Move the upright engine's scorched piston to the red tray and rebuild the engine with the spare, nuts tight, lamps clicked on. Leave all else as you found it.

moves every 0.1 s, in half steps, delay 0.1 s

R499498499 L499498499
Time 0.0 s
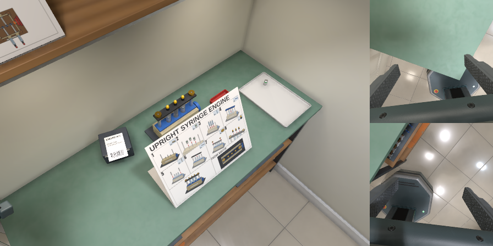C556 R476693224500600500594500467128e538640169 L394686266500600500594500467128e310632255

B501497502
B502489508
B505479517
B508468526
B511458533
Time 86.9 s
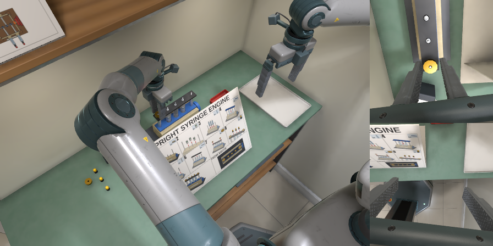C556 R573655390500600500587500550128e655602401 L472703396500600500564500423035e459603317

L497498497500634500500
L503498497500634500500
L503498497500634500500
L500498497500636500500
L499498499500636500500
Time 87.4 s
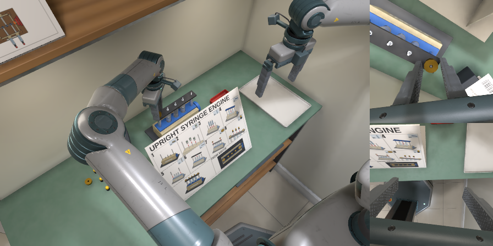C556 R573655390500600500587500550128e655602401 L471703396500600500469500405035e452613315

L500500497500636500500
L501498499501634499500
L501500496500634500500
L500498497500634500500e496522501
L500500497500636500500
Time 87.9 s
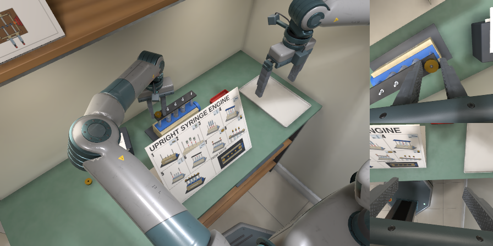C556 R572655390500600500587500550128e655602401 L471703396500600500403500478035e449619315

L500498497500636500500
L500498497500636500500
L500498497500636500500
L500498497500636500500e499516504
L501498499500634500500
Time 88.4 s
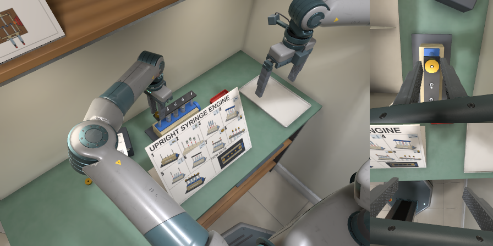C556 R572655390500600500587500550128e655602401 L471703396500600500439500579035e447624314

L501498499500634500500
L501498499500634500500
L500498497500636500500
L500498497500636500500
L500498497499636501500e501514504
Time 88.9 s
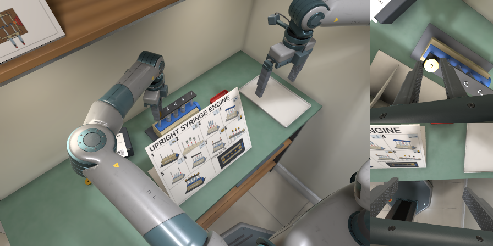C556 R572655390500600500587500550128e655602401 L471703396500600500536500593035e446627314

L500500497500636500500
L500498497500636500500
L500498497500634500500
L500498497501626501500
L500498497500590500500e504506507
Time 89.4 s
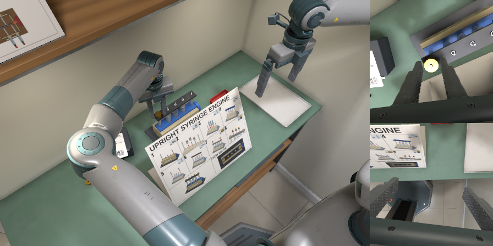C556 R572655390500600500587500550128e655602401 L471703396500600500598500518035e446630314

hold
hold
L501498499501502501465
hold
hold
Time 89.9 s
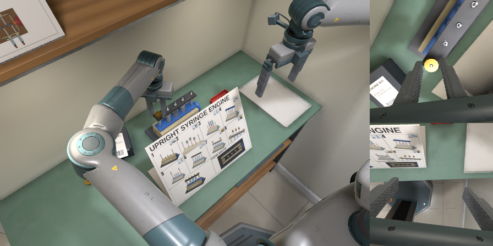C556 R572655390500600500587500550128e655602401 L471703396500600500599500488027e446630314

L500498497500500500500
L500498497500492500500
L500498497500454500500
L500498497500412500500
L500498497500380500500
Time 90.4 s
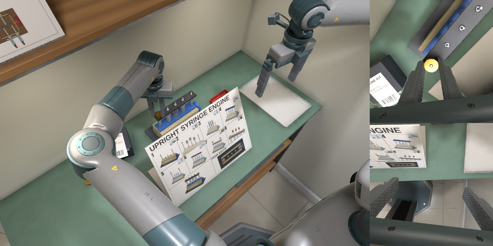C556 R572655390500600500587500550128e655602401 L471703396500600500599500512027e446629314

L500498497500368500500
L500498497500366500500e507486504
L500500497500364500500
L500500497500364500500
L500500497500364500500
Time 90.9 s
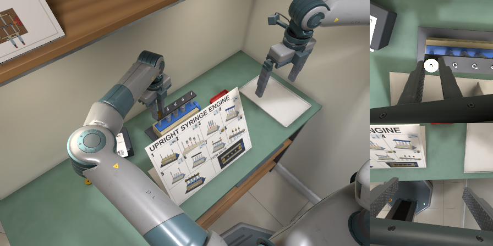C556 R573655390500600500587500550128e655602401 L471703396500600500543500590027e447627314

L500500497500366500500
L500500497500364500500e509486506
L499500496500364500500
L499500496500364500500
L499500496500366500500
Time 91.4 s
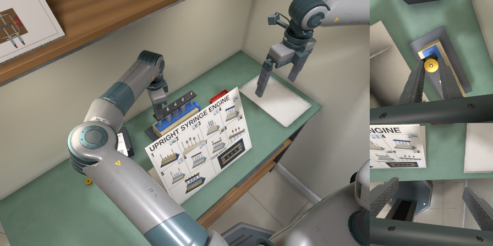C556 R573655390500600500587500550128e655602401 L471703396500600500445500583027e448623314

L499500496500366500500
L500500494500364500500e510480504
L500500494500364500500
L500500494500364500500
L500500494500364500500
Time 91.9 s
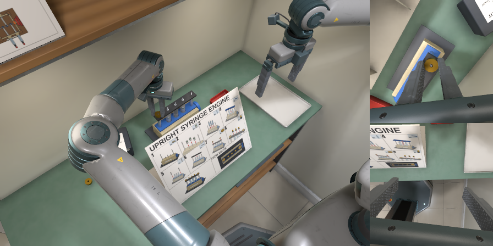C556 R573655390500600500587500550128e655602401 L471703396500600500400500496027e449619314

L500500494500364500500
L500500494500366500500
L501500496500366500500
L501500496499364499500e517478508
L501500496499364499500
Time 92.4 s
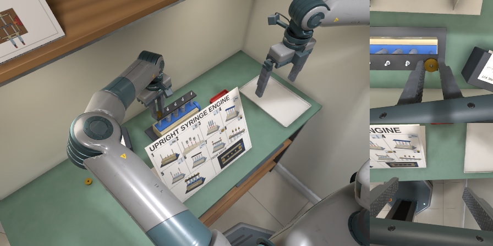C556 R573655390500600500587500550128e655602401 L471703396500600501443500418027e450616315

L501500496500364500500
L501500496500364500500
L501500496500366500500
L501500496500366500500
L501500496500372500500
